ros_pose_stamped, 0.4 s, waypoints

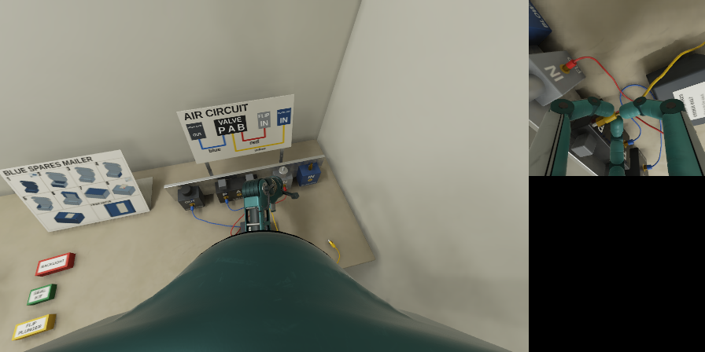R 463 -21 919, 14 3 -99, -67 74 -7, 10, tips 0 -14 137, 11 7 133, -12 7 137. Base. Camera 99 0 1673, 53 0 -85, -1 -100 0
pose: {position: {x: 0.4632, y: -0.0213, z: 0.9188}, orientation: {x: -0.363, y: 0.929, z: -0.011, w: 0.071}}
gripper: {position: 0.0104}
thumb: {thumb_x: 0.0000, thumb_y: -0.0136, thumb_z: 0.1366}
index: {index_x: 0.0114, index_y: 0.0066, index_z: 0.1331}
middle: {middle_x: -0.0120, middle_y: 0.0069, middle_z: 0.1368}
base: {forward: 0.0000, left: 0.0000, turn_left: 0.000}

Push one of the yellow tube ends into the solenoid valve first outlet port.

pose: {position: {x: 0.4639, y: 0.0587, z: 0.9088}, orientation: {x: -0.382, y: 0.921, z: 0.003, w: 0.079}}
gripper: {position: 0.0005}
thumb: {thumb_x: 0.0000, thumb_y: -0.0080, thumb_z: 0.1332}
index: {index_x: 0.0111, index_y: 0.0066, index_z: 0.1330}
middle: {middle_x: -0.0041, middle_y: 0.0030, middle_z: 0.1319}
base: {forward: 0.0003, left: 0.0000, turn_left: 0.001}
